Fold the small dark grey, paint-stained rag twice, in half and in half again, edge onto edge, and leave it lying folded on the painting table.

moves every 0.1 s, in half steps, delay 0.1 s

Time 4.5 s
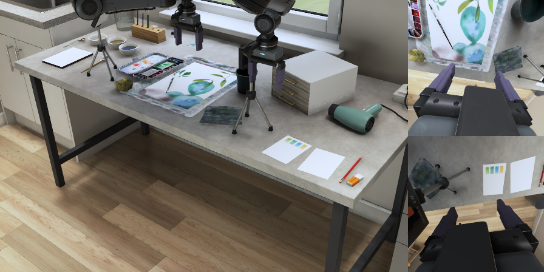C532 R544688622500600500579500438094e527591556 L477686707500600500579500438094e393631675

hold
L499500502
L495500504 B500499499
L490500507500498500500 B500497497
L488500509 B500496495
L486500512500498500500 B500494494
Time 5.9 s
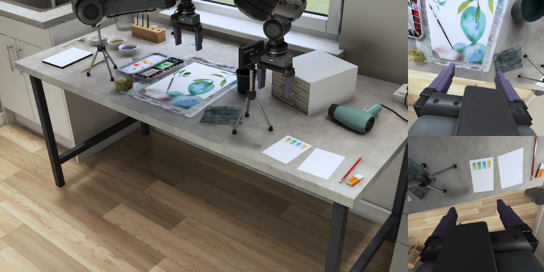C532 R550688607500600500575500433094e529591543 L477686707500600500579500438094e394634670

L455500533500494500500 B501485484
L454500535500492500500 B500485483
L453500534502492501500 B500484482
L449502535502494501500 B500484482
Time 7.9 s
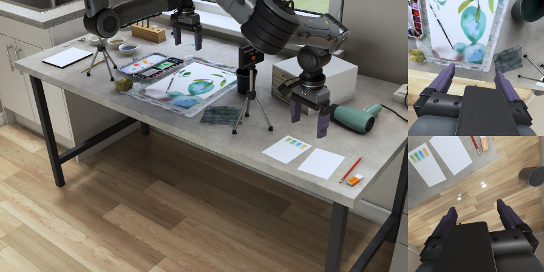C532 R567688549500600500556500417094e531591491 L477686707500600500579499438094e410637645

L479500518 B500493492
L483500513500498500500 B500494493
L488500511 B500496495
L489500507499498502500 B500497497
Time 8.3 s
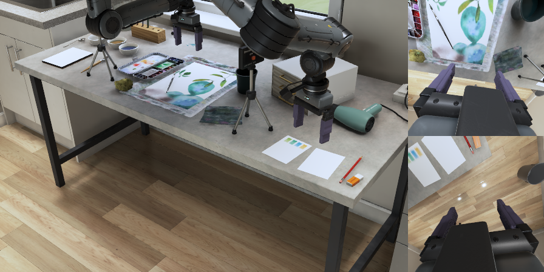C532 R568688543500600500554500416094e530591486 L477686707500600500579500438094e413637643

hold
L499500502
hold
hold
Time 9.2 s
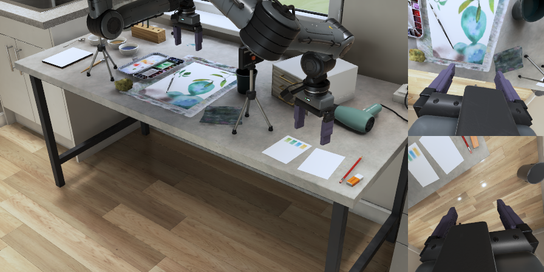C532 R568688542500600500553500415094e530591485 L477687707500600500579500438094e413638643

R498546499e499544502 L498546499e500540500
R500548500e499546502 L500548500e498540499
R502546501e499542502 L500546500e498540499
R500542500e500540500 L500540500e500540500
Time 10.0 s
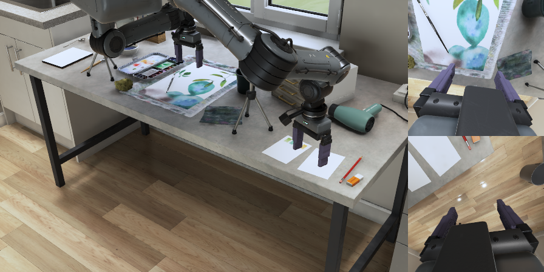C532 R568707541500600500553500415094e530609486 L477705707500600500579500438094e413655643

R500528500e501534496 L500528500e503540499
R500514500e501520496 L500514500e503526499
hold
hold
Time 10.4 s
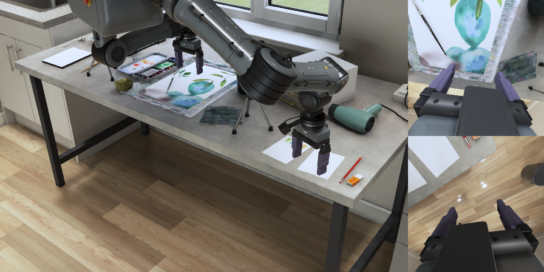C532 R568713542500600500553500415094e530616485 L477711707500600500579500438094e413663643

hold
L500502500
L501502498500500500460
L514506490500510500460
L533512477498522499460
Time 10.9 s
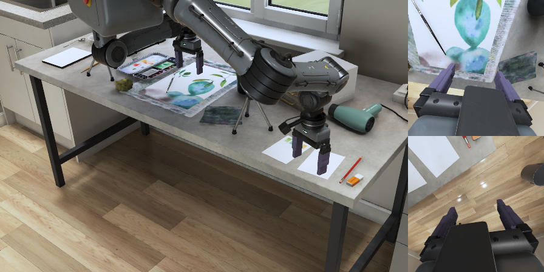C532 R568713541500600500553500415094e530616485 L477711707500600500579500438094e413662643

L543516470498530499500
L546516468498534499460
L544518468498536499460
L544520468499534497473
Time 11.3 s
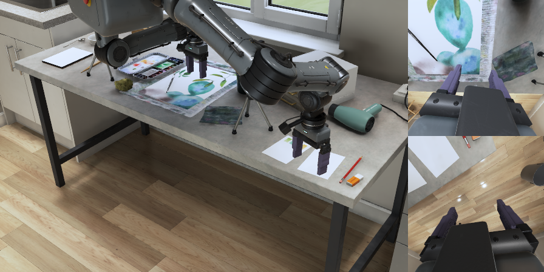C532 R568713541500600500553500415094e530616485 L485714701499600499564499423058e416662644

L541522471499534497500
L538522474498534499500
L535522476498536499500
L533522475498536499500
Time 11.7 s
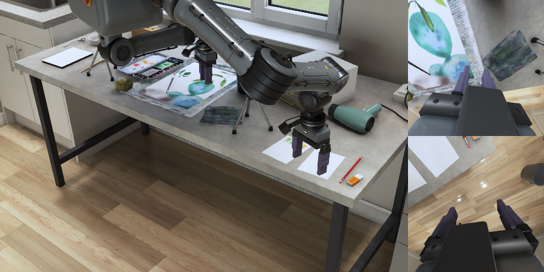C532 R568713541500600500553500415094e530616485 L494719694500600498542498409031e420662645

L531524476499534497500
L529526480497534497500
L527526481496534499500
L524526483498534499500
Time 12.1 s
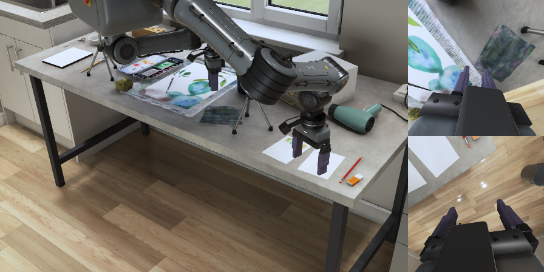C532 R568713541500600500553500415094e530616485 L501724689500600496516496401031e423661647

L519524485500530500500
L514520490498526499500
L510514495498518499500
L505506497500508500500
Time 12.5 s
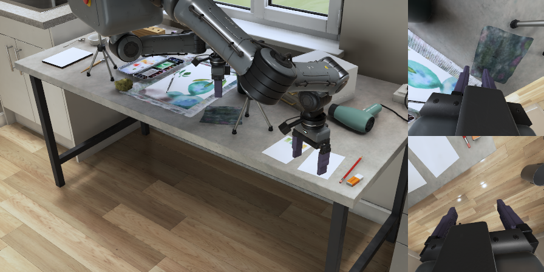C532 R568713541500600500553500415094e530616485 L505729686499600495493495400031e427660651

L501504498501504498500
hold
hold
hold
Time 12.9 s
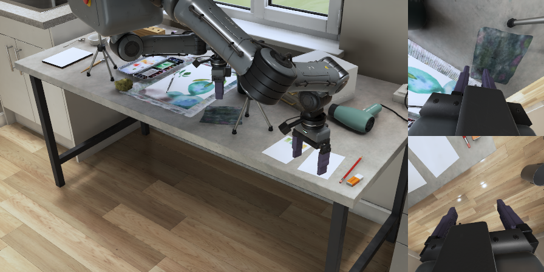C532 R568713541500600500553500415094e530616485 L506731685500600495488495401031e427660651

L513522498
L527542496
L526548498
L520546498500502500500
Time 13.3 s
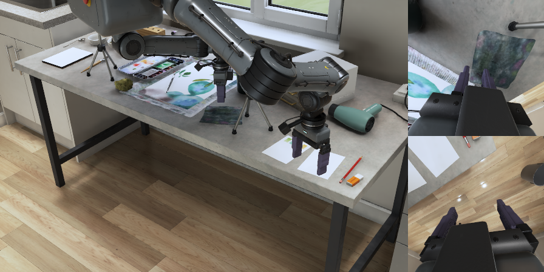C532 R568713541500600500553500415094e530616485 L509735685500600495488495401031e429659654

L509540499
L504528501
L500514500
hold
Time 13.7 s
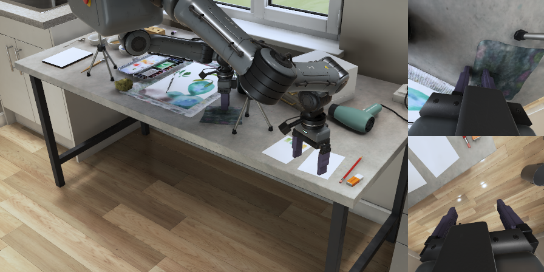C532 R568713542500600500553500415094e530616485 L511743685499600495487495401030e433658658

hold
L500510500498500499470
L500508500
hold
L500506500
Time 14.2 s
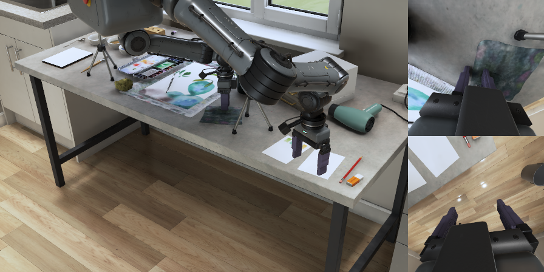C532 R568713541500600500553500415094e530616485 L511743685499600496487496401030e433658658

hold
hold
hold
hold
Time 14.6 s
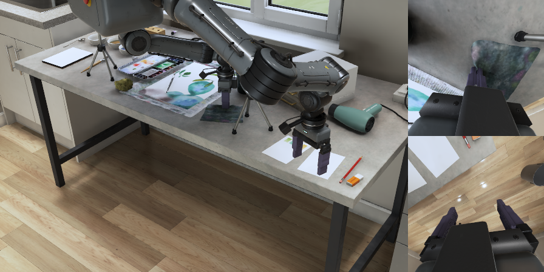C532 R568713542500600500553500415094e530616485 L512743685500600495487495401002e433658658

L498494508
L500482521
L505476544
L507476557
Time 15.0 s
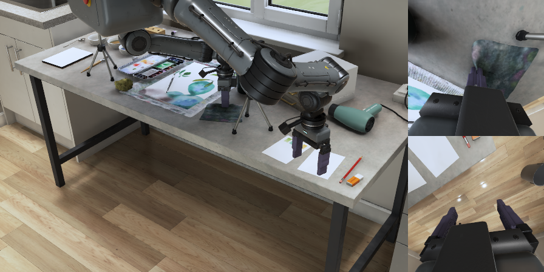C532 R568713541500600500553500415094e530616485 L512741687500600495487495401002e434658658

L508482555
L505488544
L502496526
L502498513
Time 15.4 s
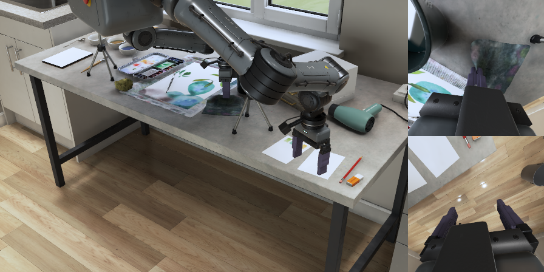C532 R568713541500600500553500415094e530616485 L513737698500600495487495401002e437655664

hold
hold
hold
L498490493511500499500
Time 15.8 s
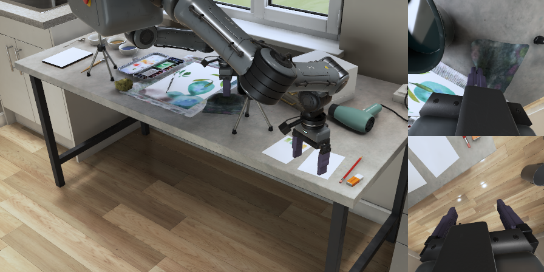C532 R568713541500600500553500415094e530616485 L513737700500600495487495401002e438655665

L497478482522500497500
L494474467528502496500
L494476458533502496500
L498482455533502494500
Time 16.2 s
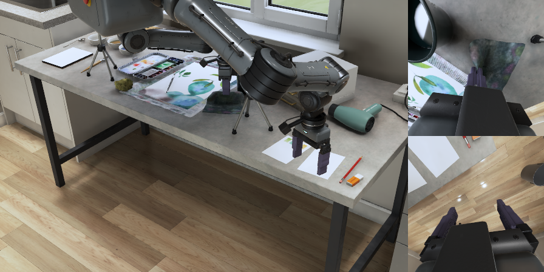C532 R568713541500600500553500415094e530616485 L513733697501600509487509401002e430657663

L497490451533502494500
L495500450533502496500
L495510450533502496500
L496518455533502496500
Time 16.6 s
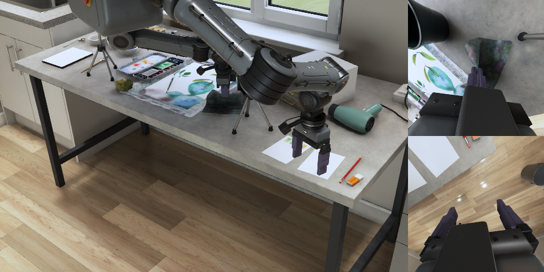C532 R568713541500600500553500415094e530616485 L512730686506594534487535407002e421656672

L493524462535502496500
L494528473533502496500
L496530480528502496500
L497526489524502497500
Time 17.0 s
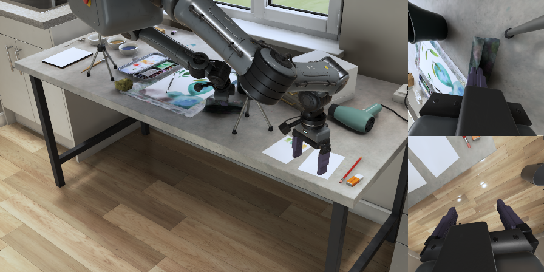C532 R568713541500600500553500415094e530616485 L511735678510582557488558419002e431651679

L500518494518502497500
L501508498509502499500
hold
hold
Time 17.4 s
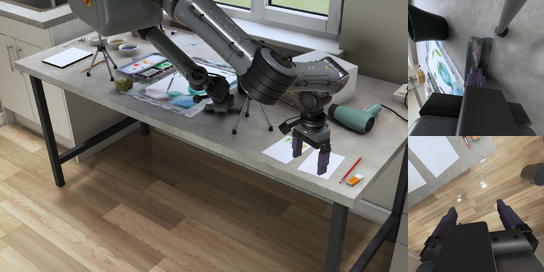C532 R568713541500600500553500415094e530616485 L511739677512573567488568428002e438650677

hold
hold
L500500500500500500511
hold
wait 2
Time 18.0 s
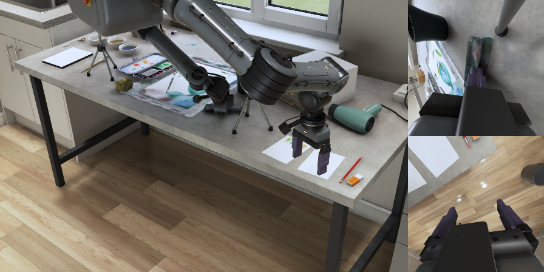C532 R568713541500600500553500415094e530616485 L511739677512573567488568428002e438650677

hold
hold
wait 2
L497488482499504504518
L496476465496510507500
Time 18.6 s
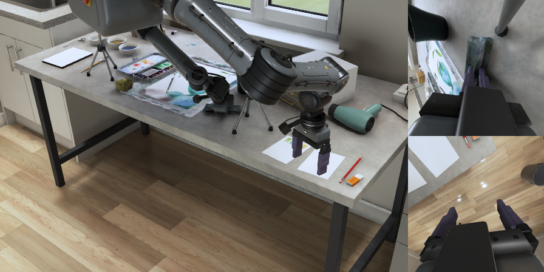C532 R568713541500600500553500415094e530616485 L511739677512573567488568428013e438650677

L497474470493520510500
L499480483491528514500
L503484490489530515500
L505486491487530515500
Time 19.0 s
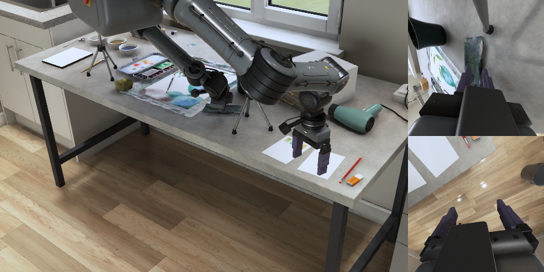C532 R568713541500600500553500415094e530616485 L510734671515577562472563428031e435649681

L506488494489530515500
L509488499489530515500
L510488501489530515500
L514490502489532515500
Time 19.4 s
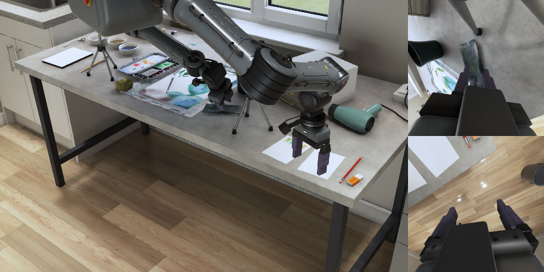C532 R568713541500600500553500415094e530616485 L512731670518584550449552431031e428650683

L515494505489530515500
L517494505489530513500
L518496508489530513500
L520498511489530515500
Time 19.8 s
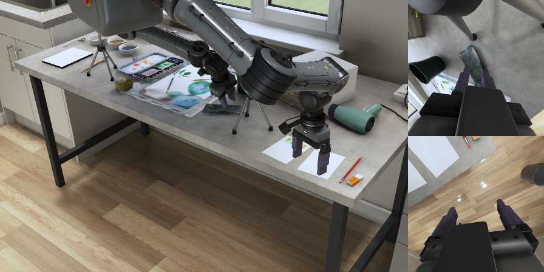C532 R568713541500600500553500415094e530616485 L515729670519590539429540442031e425652681

L520500511487530515500
L522502511489530515500
L521504513489530515500
L523504514489530515500
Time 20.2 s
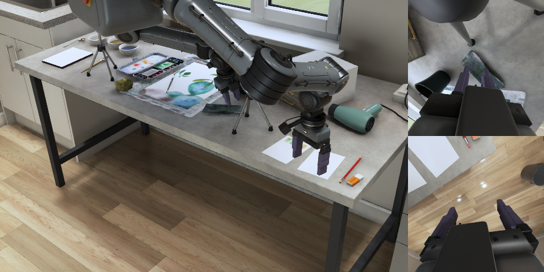C532 R568713541500600500553500415094e530616485 L519729673516595526413526458031e427654676

L521508513489530515500
L521508513489530515500
L519508512489530515500
L519510512489530515500
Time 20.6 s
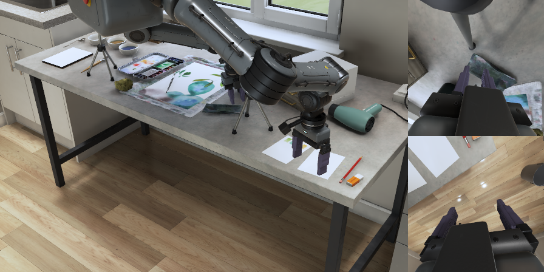C532 R568713541500600500553500415094e530616485 L524731676509598515403512478031e437652673

L516510509489530515500
L513508506489530515500
L507506504489526513500
L503504503493522510500
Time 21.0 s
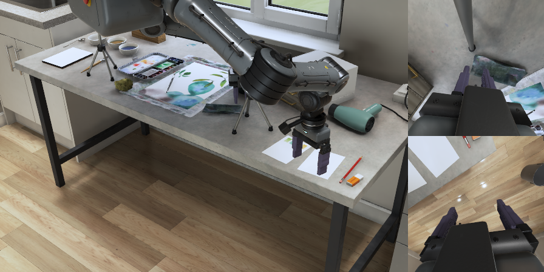C532 R568713541500600500553500415094e530616485 L527733678500600505400500500031e450646674

L501504503496514507500
L500502500497506503500
L502500501497502501500
hold
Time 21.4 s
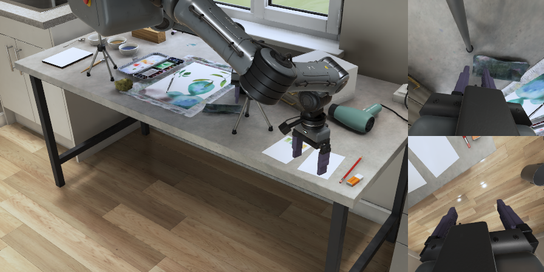C532 R568713541500600500553500415094e530616485 L528734678494600501401494512031e456642673

hold
hold
L499516504502494501500
L500532506502488501500
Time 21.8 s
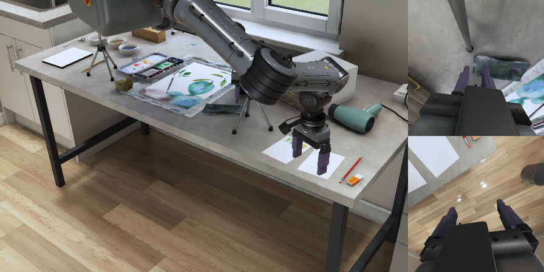C532 R568713541500600500553500415094e530616485 L528734678494600500401494512031e457641673

L503534505500488500500
L503532503500492500500
L501526503
L500520500
